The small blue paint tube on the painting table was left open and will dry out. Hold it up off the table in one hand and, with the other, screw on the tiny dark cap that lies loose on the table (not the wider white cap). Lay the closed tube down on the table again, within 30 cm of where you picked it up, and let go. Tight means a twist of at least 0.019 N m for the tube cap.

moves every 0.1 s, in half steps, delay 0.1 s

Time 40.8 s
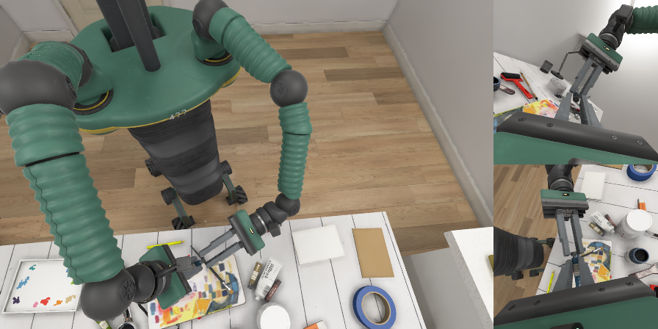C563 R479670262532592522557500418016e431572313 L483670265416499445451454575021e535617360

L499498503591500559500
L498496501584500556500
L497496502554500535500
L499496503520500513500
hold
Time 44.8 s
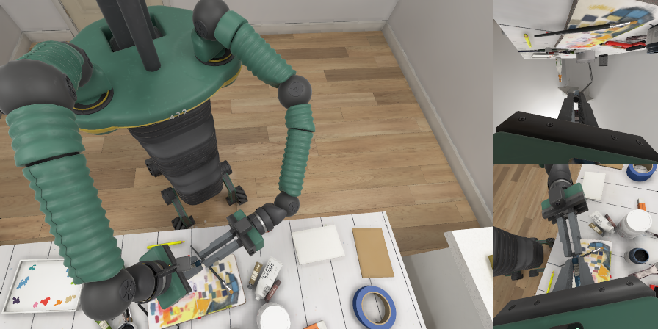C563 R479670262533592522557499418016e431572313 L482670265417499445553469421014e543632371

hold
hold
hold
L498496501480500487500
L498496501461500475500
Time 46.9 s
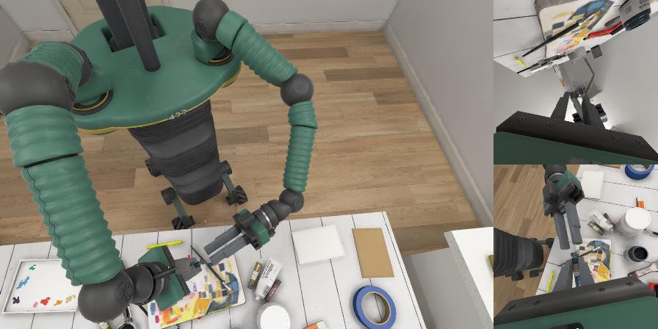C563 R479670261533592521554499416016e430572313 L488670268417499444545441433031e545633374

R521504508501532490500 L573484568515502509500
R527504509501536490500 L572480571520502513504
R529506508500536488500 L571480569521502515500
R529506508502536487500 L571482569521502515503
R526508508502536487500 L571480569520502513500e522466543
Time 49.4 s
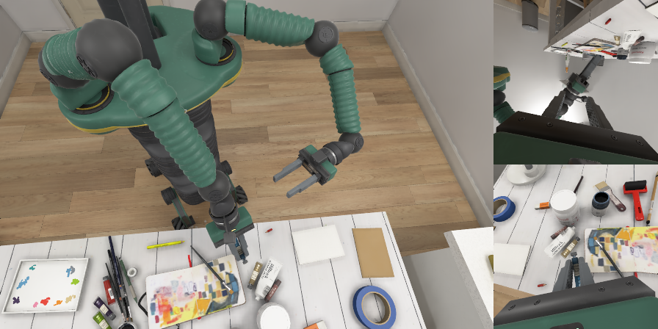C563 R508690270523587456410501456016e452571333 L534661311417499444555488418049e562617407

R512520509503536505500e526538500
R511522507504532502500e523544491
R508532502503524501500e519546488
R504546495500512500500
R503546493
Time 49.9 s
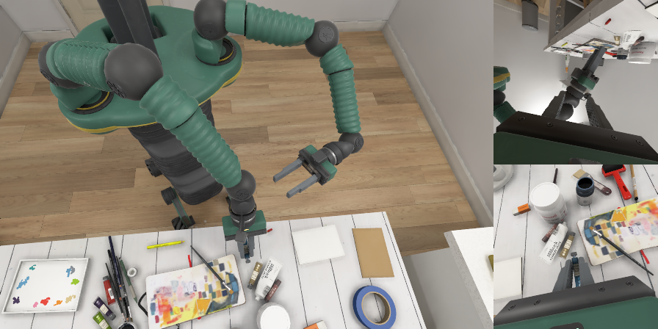C563 R512698271508589454401500483016e458581333 L534661311417499444555488418049e562617407

R500534496
R497520499e502522487
R497510499
hold
R498498501
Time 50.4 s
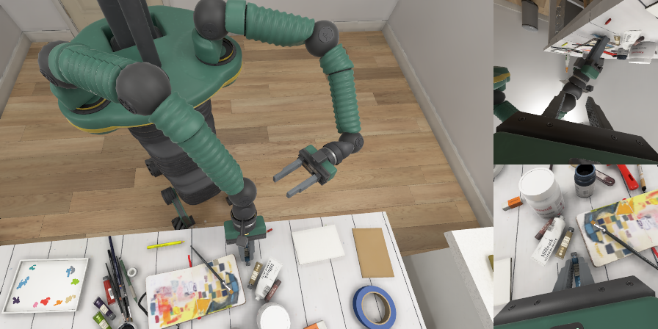C563 R512705270507588454401499483016e461588330 L534661311417499444555488418049e562617407

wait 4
L494496499
hold
hold
hold
R498498501502500499515
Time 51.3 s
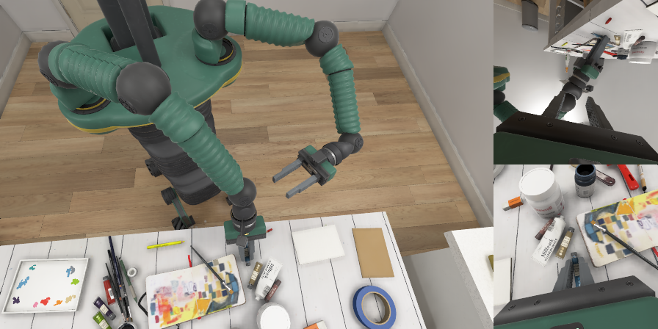C563 R512706270508588454401500483016e461588331 L534661311417499444555488418049e562617407

hold
hold
hold
R498492501
R498484501
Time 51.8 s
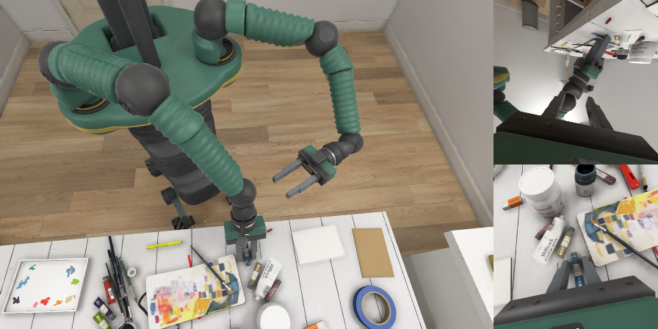C563 R512706270508589454401500483031e460588330 L534661311417499444555488418049e562617407

R496470500
R494454501
R485438502500500500508
R470426504
R457420506500502500515
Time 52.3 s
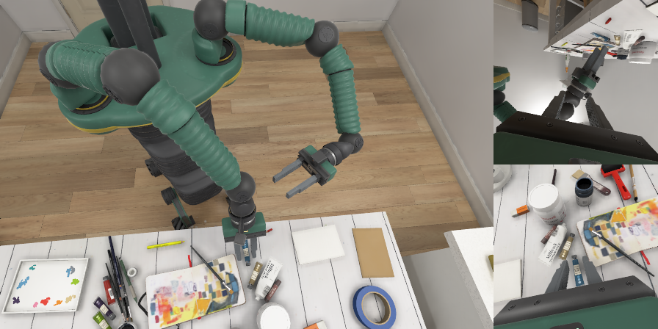C563 R511695270508589454401500483039e457581330 L534661311417499444555488418049e562617407

R449420508
R453434508501500502503
R466454507
R480474503
R490488499
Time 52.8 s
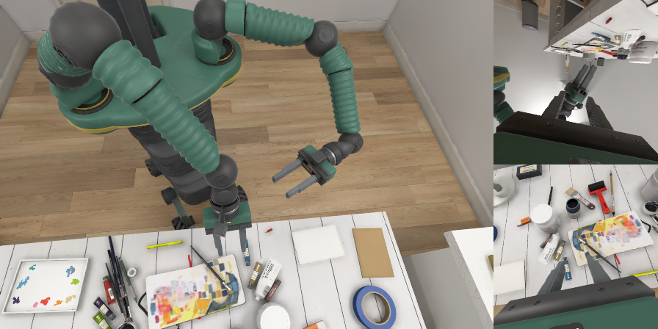C563 R501679272508589454401500483051e447565333 L533661311417499444555488418049e562617407

R496494500
hold
hold
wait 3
R496498500
hold
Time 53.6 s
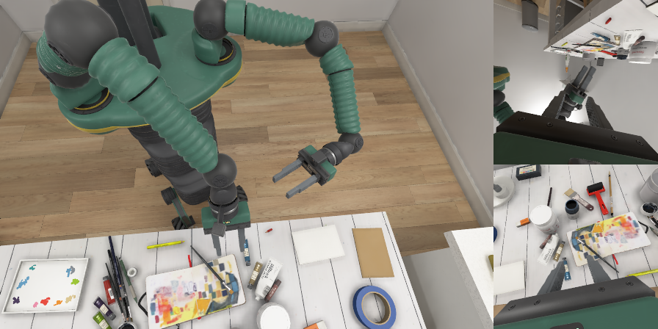C563 R500678272507589455401500483051e446564333 L534661311417499444555488418049e562617407

R496498500
hold
hold
hold
hold
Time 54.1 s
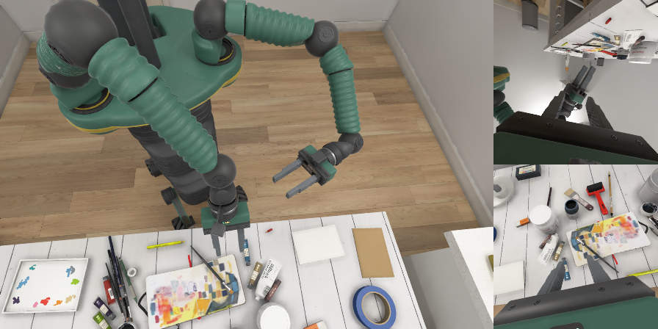C563 R500678272507589455401500483051e446564333 L534661311417499444555488418049e562617407

hold
hold
hold
hold
hold
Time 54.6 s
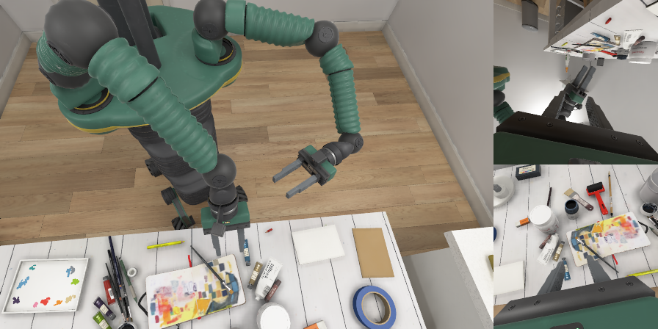C563 R500678272507589455401500483051e446564333 L534661311417499444555488418049e562617407

done
